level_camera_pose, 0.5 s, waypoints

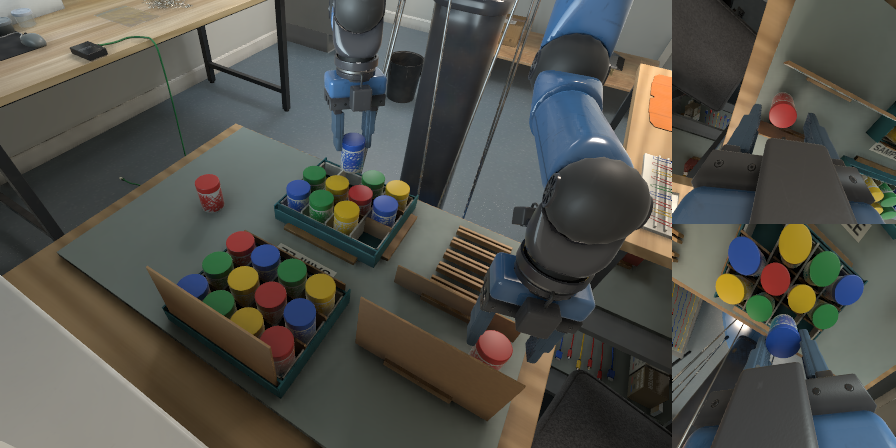R 44 407 597, 2 100 -8, -97 0 -23, 44. L 226 443 224, -3 100 -8, -95 0 30, 62. Base. Camera 546, 3 73 69, 100 -4 0
R511602399502600492403500477044 L556611306497600492405500530062 B500500500

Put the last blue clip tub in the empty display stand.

R511609399502600492403500477040 L556614306
